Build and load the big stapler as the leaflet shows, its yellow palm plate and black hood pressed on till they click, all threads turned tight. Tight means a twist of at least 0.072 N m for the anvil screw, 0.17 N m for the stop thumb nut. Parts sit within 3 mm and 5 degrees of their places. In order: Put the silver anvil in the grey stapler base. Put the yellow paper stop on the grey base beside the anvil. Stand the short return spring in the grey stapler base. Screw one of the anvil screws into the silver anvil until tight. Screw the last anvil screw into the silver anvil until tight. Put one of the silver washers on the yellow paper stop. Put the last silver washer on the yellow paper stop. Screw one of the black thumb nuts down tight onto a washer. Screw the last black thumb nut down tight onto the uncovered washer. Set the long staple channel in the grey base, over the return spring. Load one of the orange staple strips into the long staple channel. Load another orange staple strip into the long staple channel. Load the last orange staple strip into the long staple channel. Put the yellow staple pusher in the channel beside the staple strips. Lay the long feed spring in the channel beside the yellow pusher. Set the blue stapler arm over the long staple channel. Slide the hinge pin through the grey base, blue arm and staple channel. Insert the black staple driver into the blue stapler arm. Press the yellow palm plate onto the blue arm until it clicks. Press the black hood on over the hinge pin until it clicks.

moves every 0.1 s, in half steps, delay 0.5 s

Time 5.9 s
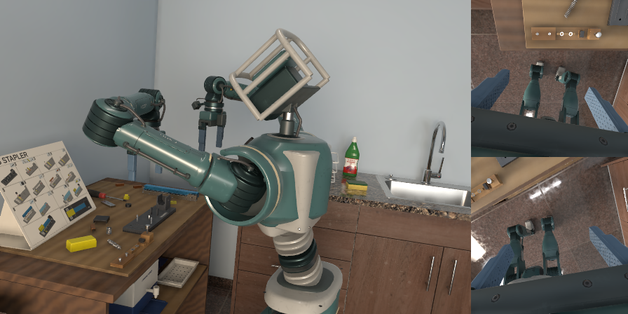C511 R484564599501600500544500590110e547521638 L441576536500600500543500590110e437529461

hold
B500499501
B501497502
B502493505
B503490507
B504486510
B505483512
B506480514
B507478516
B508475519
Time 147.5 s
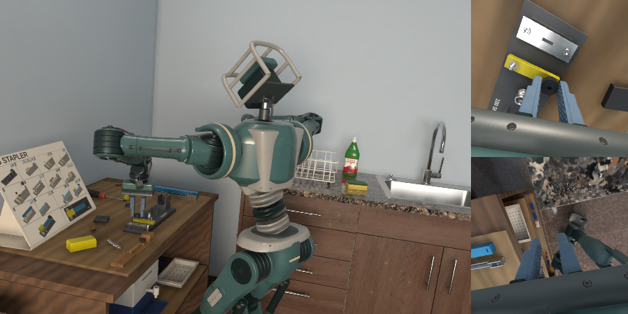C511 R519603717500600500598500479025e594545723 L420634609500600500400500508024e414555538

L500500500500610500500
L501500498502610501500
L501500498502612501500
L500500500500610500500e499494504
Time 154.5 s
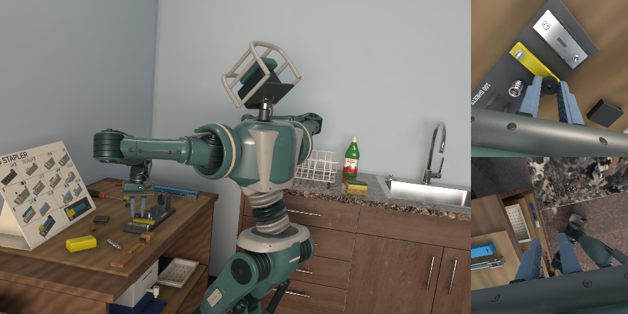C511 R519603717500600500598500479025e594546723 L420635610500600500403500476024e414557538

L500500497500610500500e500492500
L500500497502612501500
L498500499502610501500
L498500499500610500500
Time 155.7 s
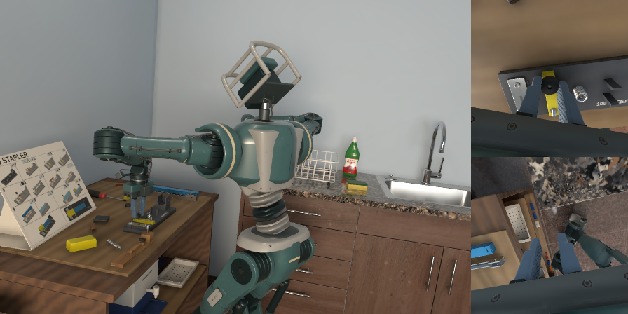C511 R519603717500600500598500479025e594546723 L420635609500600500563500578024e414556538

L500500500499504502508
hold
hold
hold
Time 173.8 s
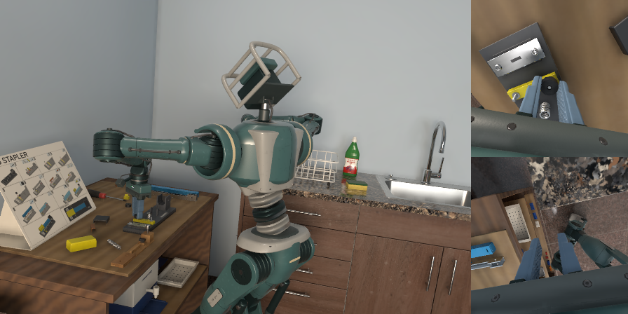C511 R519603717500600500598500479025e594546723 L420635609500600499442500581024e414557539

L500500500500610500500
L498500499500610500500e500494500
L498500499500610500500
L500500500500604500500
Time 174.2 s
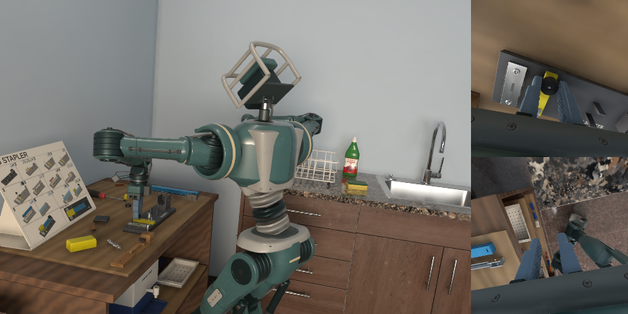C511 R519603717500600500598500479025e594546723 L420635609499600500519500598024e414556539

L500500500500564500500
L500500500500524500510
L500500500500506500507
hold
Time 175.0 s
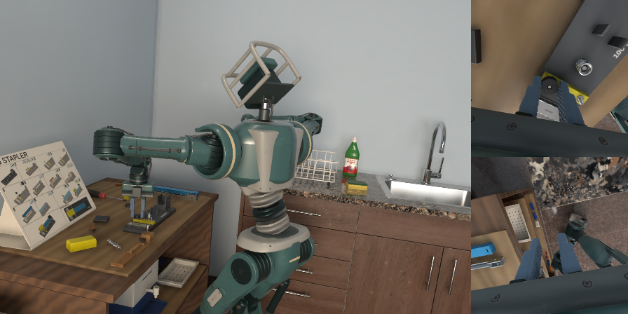C511 R519603717500600500598500479025e594546723 L420635609500600500600500508024e414555539

L500500500499414502500e499496502
L500500500500396500500
L500500500500404500492
L500500500500440500500
L500500500500478500500
L500500500500496500492
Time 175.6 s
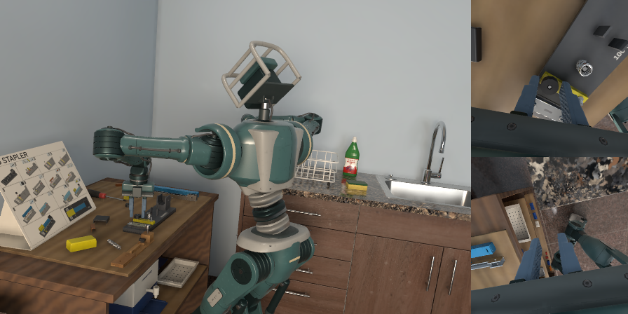C511 R519603717500600500598500479025e594546723 L420635609500600500598500520031e414556539

hold
L500500500500500500492
hold
hold
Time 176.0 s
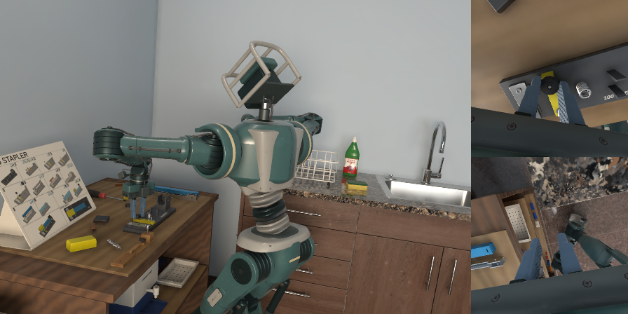C511 R519603717500600500598500479025e594546723 L420635609499600500566501575025e414556539

L500500500500544500500
L500500500500588500500e500496500
L500500500500604500500
L500500500500598500500
L500500500500562500500
L500500500500524500510
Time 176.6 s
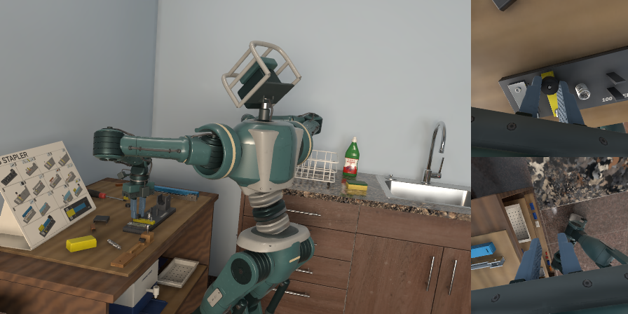C511 R519603717500600500598500479025e594546723 L420635609499600500565501576024e414556539

L500500500500506500507
hold
hold
hold
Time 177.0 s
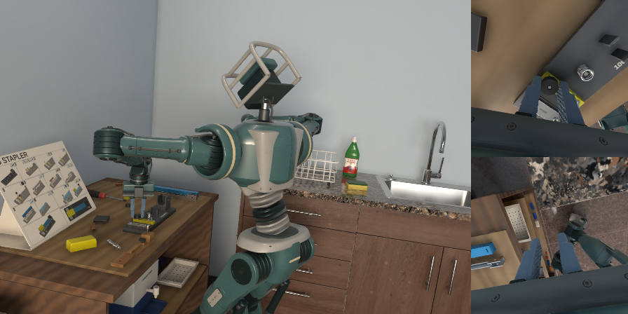C511 R519603717500600500598500479025e594546723 L420635609500600500598500518024e414556539

hold
L499488502500498500500
L497476508500492500500e499486504
L490470525500476500500e493480520
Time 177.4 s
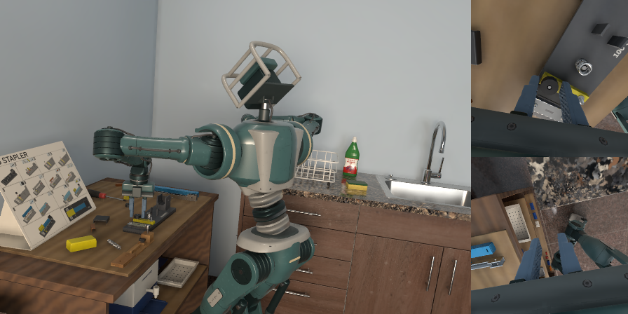C511 R519603717500600500598500479025e594546723 L420635609500600500600500507031e414556539

L479472546500456500503
L468484571500434500500
L463496589500418500500
L461504595500412500500e482494600
L460508597500410500500e489494598
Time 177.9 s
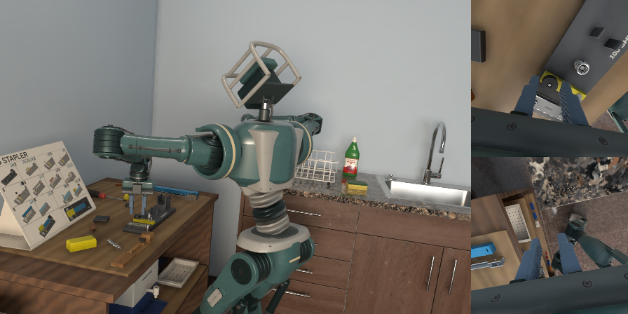C511 R519603717500600500598500479025e594546723 L419632611499600500599501512031e414554539

L459508598501410498500e495502595
L460510597500410500500e501508597
L463516589502418501503e506514591
L468520575502430501500
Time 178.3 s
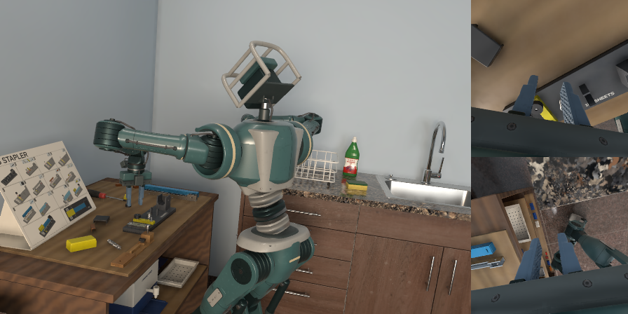C511 R519603717500600500598500479025e594546723 L412629627500600499580501560034e410552553

L476520550502452501500
L487518528502474501500
L495510511502488501500
hold
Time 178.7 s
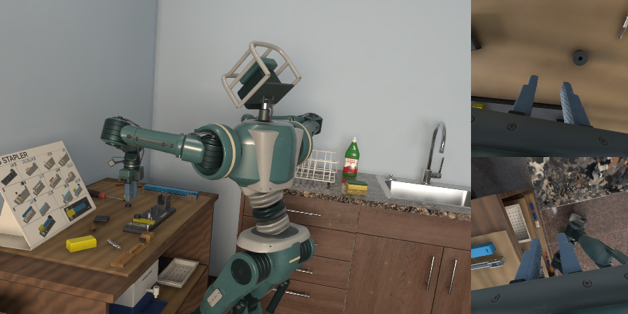C511 R519603717500600500598500479025e594546723 L403631648500600499524501597034e409552575

L498500499
hold
hold
hold
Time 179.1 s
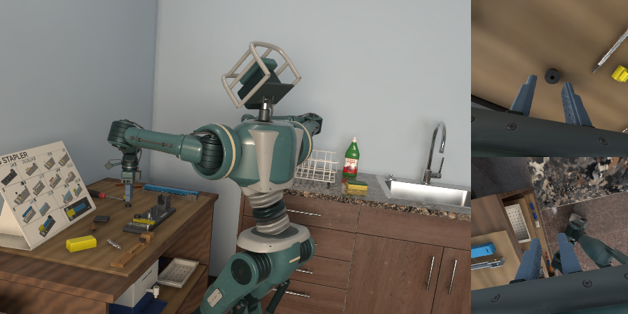C511 R519603717500600500598500479025e594546723 L399635657500600500493500600037e410555587

L499508502
L498516503
L498524503
L499528502
L499524502
L499516502
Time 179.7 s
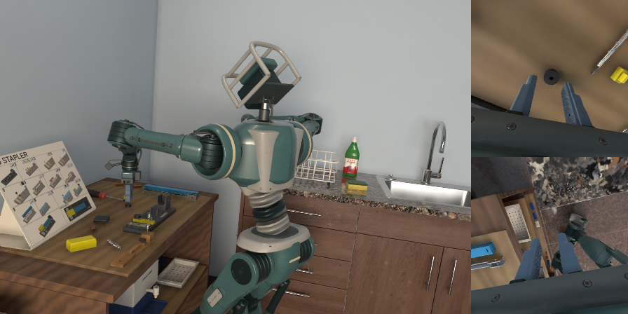C511 R519603717500600500598500479025e594546723 L399635657500600500492500600037e410555587

L500508500
hold
hold
L500500500500500500492
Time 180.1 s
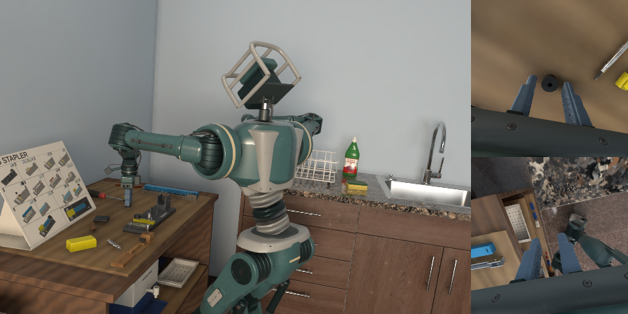C511 R519603717500600500598500479025e594546723 L398641658500600500493500600037e411558589

hold
hold
L500498500500500500492
hold
L500500500500500500492
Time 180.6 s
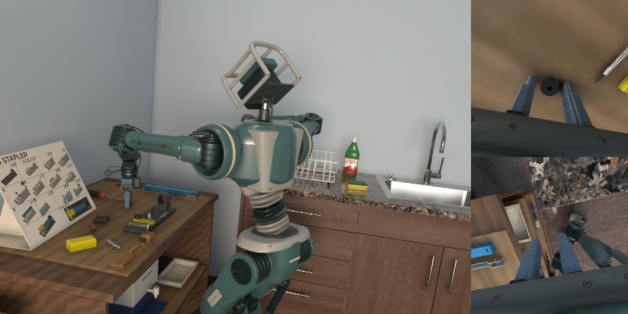C511 R519603717500600500598500479025e594546723 L398642658500600500493500600037e411559589

hold
hold
hold
hold
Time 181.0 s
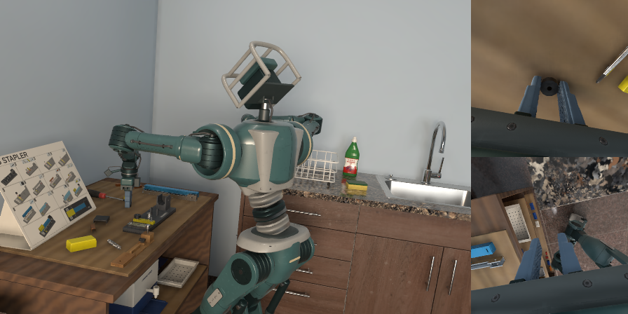C511 R519603717500600500598500479025e594546723 L398642658500600500493500600025e411559589

L504490495500494500500
L509480487500486500500
L521470468500468500500
L533466447500450500500
L544466428498434499500e492464430
L554470418498422499500e496462423
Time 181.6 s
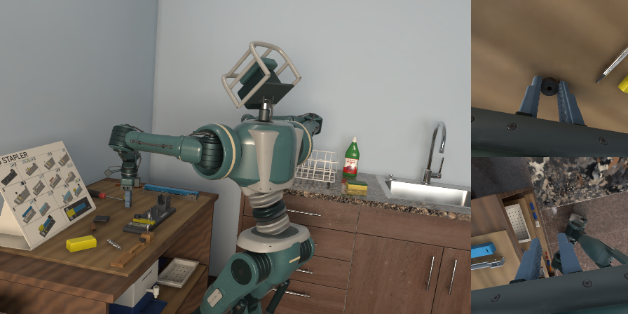C511 R519603717500600500598500479025e594546723 L398642658500600500493500600024e411559589

L556474415498416499500
L558476413498414499500
L558476413498414499500
L556478412498416499500
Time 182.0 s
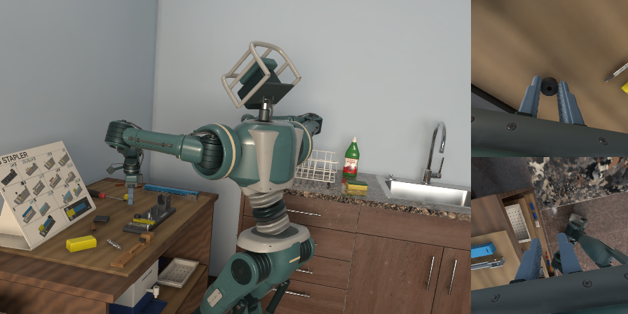C511 R519603717500600500598500479025e594546723 L403636651499600501470499595024e409554581

L555484414498416499500
L555494417498416499500e519506420
L550508427498428499500e518516431
L539516442498442499500e516532447
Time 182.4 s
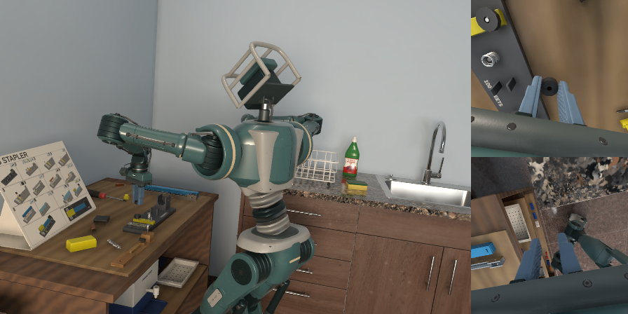C511 R519603717500600500598500479025e594546723 L415630633499600501420499560024e409548563

L524520463498462499500
L511518481500480500500
L505510494
L501504498
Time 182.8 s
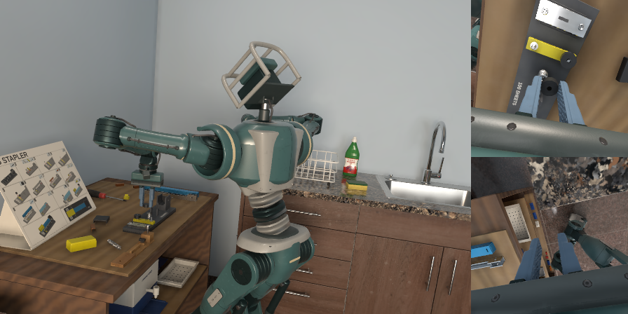C511 R519603717500600500598500479025e594546723 L428627615499600501400499501024e413549545

hold
hold
L499504502
L499508502
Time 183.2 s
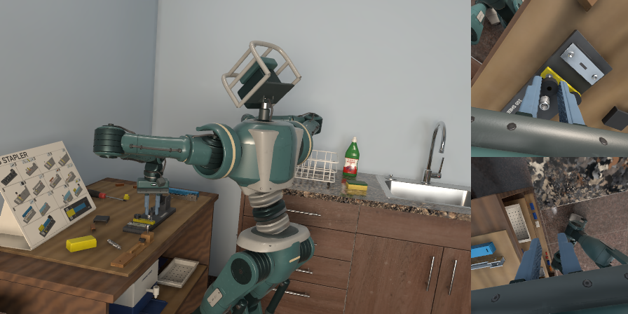C511 R519603717500600500598500479025e594546723 L434630606500600500404500471024e415554537

L499512502
L499514502
L500512500
L500510500
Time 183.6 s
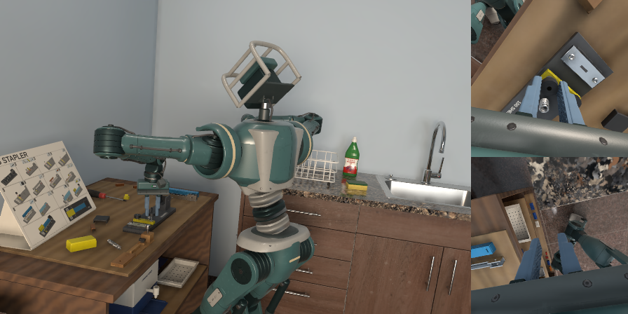C511 R519603717500600500598500479025e594546723 L434631606500600500405500470024e415554537

hold
hold
hold
L500502500500544500500
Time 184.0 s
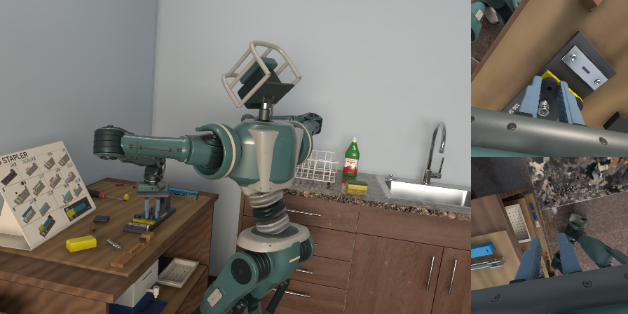C511 R519603717500600500598500479025e594546723 L434634606500600500404500470024e415554538

L500502500500588500500
L497502500500604500500
L497502500500604500500
L497502500502606501500
L497502500502606501500
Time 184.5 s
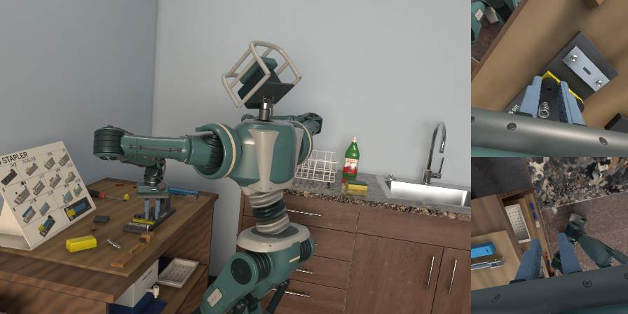C511 R519603717500600500598500479025e594546723 L434634606500600500404500470024e414555538

L499502502502606501500
L499502502500606503500
L499502502500606503500
L499502502500606500500
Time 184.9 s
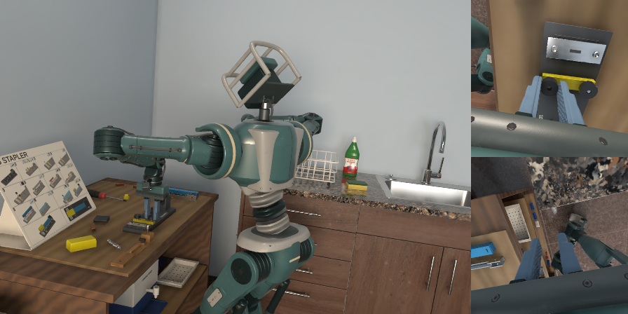C511 R519603717500600500598500479025e594546723 L433634606500600500408500540024e414555538

L499502502500606500500
L499502502502606501500
L499502502502608501500
L499502502502608501500
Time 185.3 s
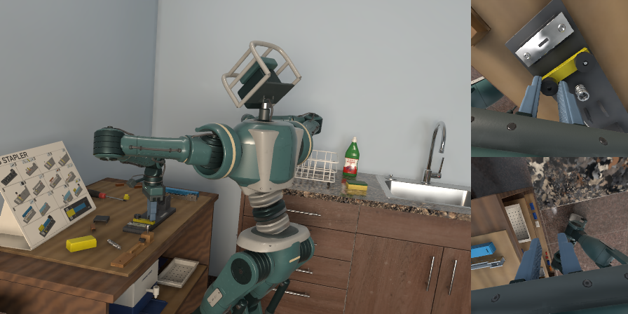C511 R519603717500600500598500479025e594546723 L433634606500600500464500593024e414555538

L499502502500606500500
L499502502500606500500
L499502502502606501500e499490504
L500502500502598501500
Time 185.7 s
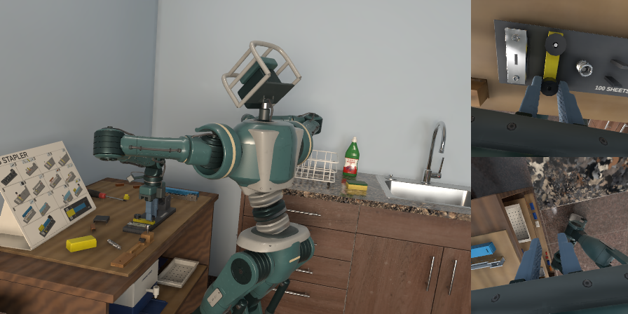C511 R519603717500600500598500479025e594546723 L433634607500600500541500591024e414555538

L500502500500562500500
L499502502500522500510
L499502502500504500507
hold
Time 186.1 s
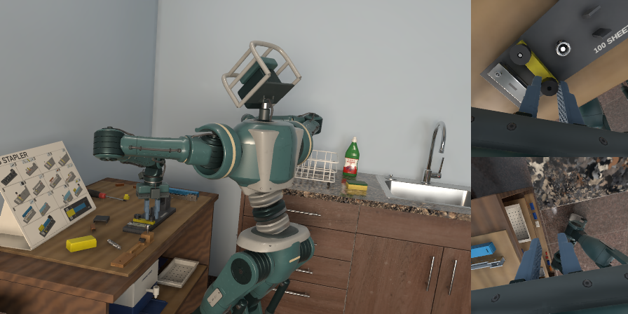C511 R519603717500600500598500479025e594546723 L433635607500600500594500535024e414556538

hold
hold
hold
L500500500500454500500
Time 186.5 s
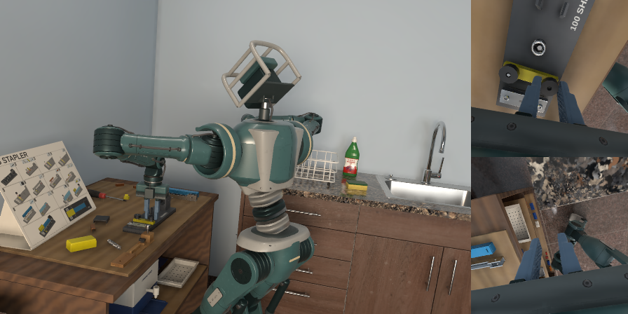C511 R519603717500600500598500479025e594545723 L433635607500600500599500488028e414554539

L501500498500408500500
L501500498500390500500
L500498500500390500500e501504498
L500498500500390500500
L500498500501390498500
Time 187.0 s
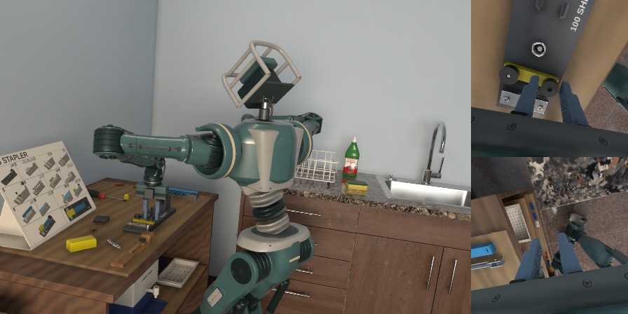C511 R519603717500600500598500479025e594545723 L433635607500600500600500492031e414554539

L500500500501388498500e501498498
L501500498498390499500
L500500500498392499500
L500500500501390498500
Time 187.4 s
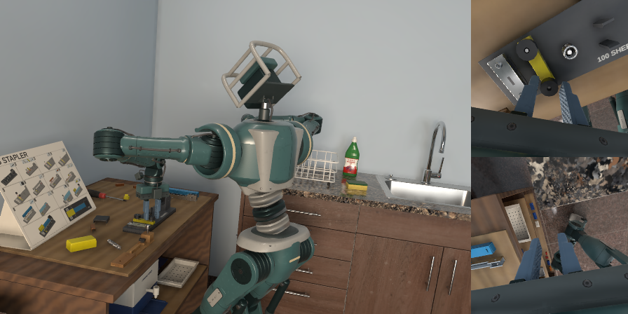C511 R519604717500600500598500479025e594546723 L433635607500600500574500567031e414556538

L500498500501388498500
L501500498500390500500e501502498
L500500500500390500500
L500498500500390500500
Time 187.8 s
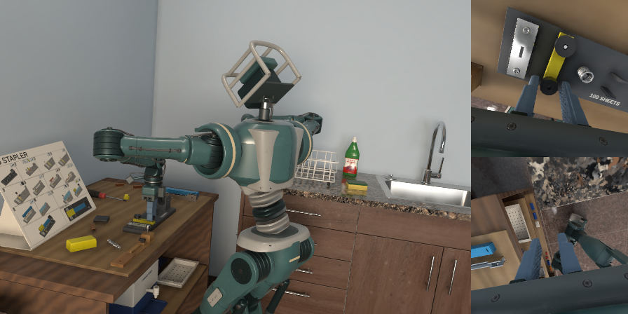C511 R519603717500600500598500479025e594545723 L434634607500600500500500600031e414556538

L500500500500390500500
L500500500500392500500e499498504
L500500500500390500500
L499500502500390500500
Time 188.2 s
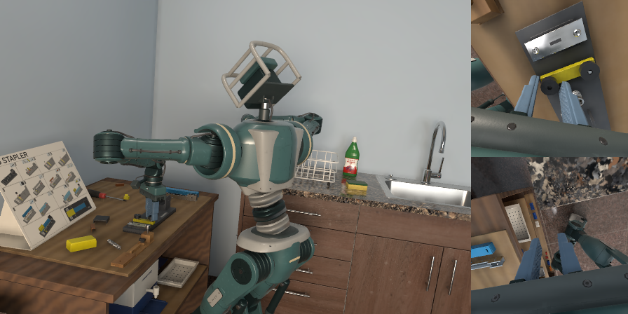C511 R519604717500600500598500479025e594546723 L434634606500600501426499567031e415557537

L500500500501388498500
L498500499500390500500e501502498
L498500499500390500500
L500500500500390500500
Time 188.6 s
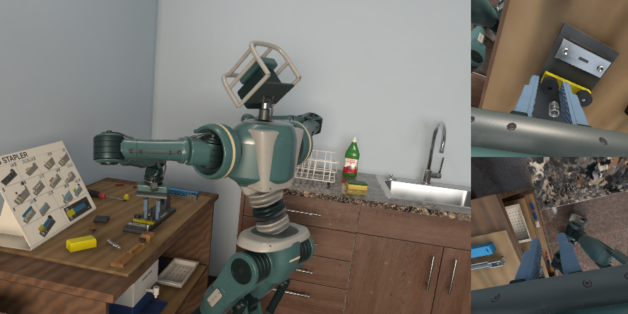C511 R519603717500600500598500479025e594546723 L434634606499600501400499490031e415558537

L501500498498390499500e497502500
L500500500500390500500
L500500500500390500500
L502500501501390498500e499502502
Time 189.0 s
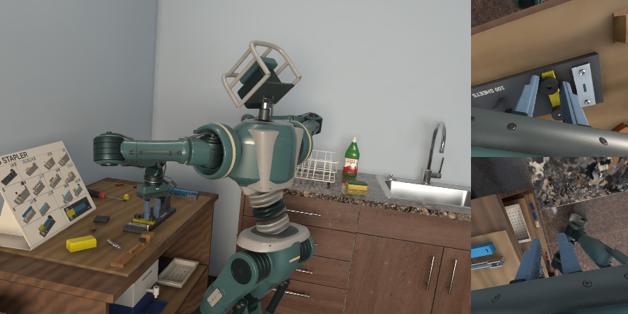C511 R519603717500600500598500479025e594545723 L433634606499600500441499420031e415559537

L500500500501390498500
L500500500500398500492
L500500500498436499500
L500500500498478499500
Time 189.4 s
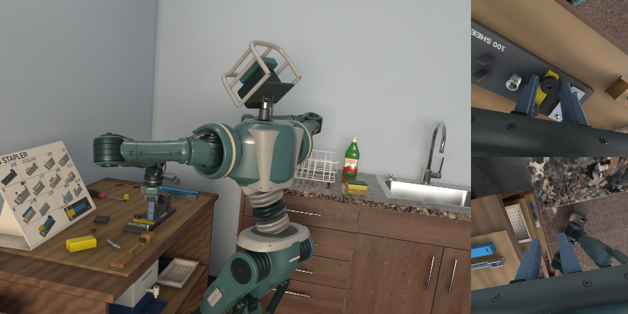C511 R519603717500600500598500479025e594545723 L433634606499600500520500402031e415560537

L500500500500496500492
hold
hold
hold
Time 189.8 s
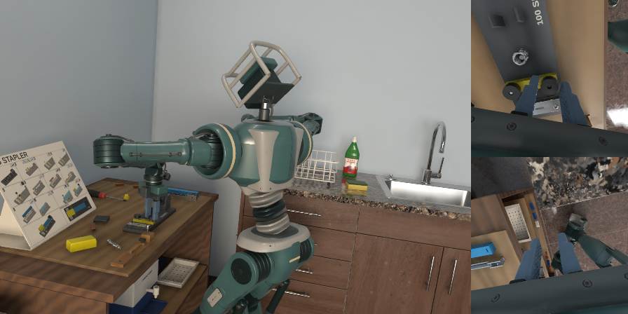C511 R519603717500600500598500479025e594546723 L434634606499600500582500443026e415561536

hold
L500500500500548500500
L500500500500594500500e498492503
L500500500500608500500
L500500500500608500500
L500500500500610500500
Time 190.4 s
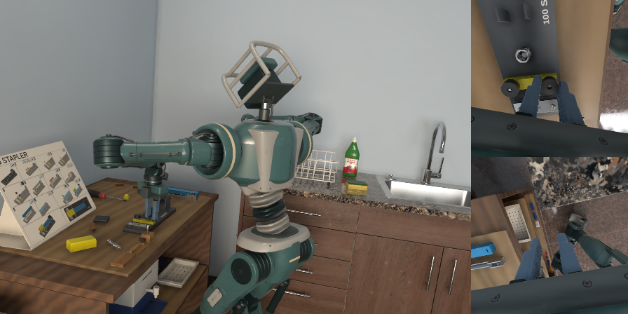C511 R519603717500600500598500479025e594546723 L433634606500600499585500447024e415561536

Re498500499 L500500500501612498500e500494500
L500500500501610498500
L500500500500610500500
L500500500500610500500e500496500
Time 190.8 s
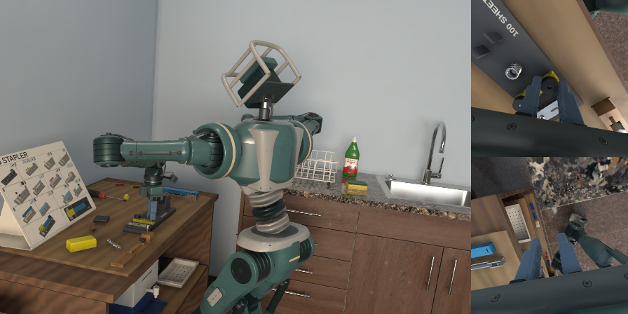C511 R519603717500600500598500479025e594545723 L433634606500600499535499406024e415560537

L500500500501610498500
L500500500500610500500e499492502
L500500500500610500500
L500500500501610498500
